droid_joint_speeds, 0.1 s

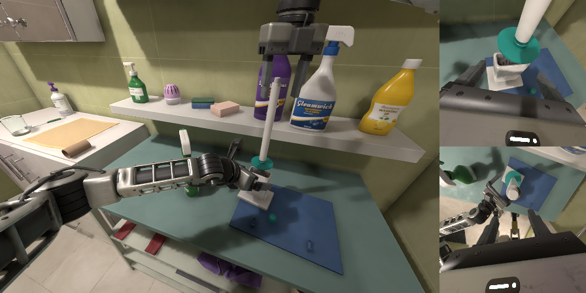R joints 124 17 -99 59 -62 108 -147, 499 -113 420, -1 0 -100, 19 -98 0, 62. L joints 68 21 -84 94 -136 39 35, 525 -92 136, 49 -65 -58, -77 -64 6, 108. Torso joints 421. Base. Camera 129 4 513, 84 4 -55, 5 -100 0

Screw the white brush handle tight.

[-0.18, -0.22, -0.07, -0.57, -0.17, 0.00, -0.38, 0.44, -0.15, -0.32, 0.11, -0.15, -0.54, 0.53, 0.55, 0.02, -0.001, 0.000, 0.000, 0.00]
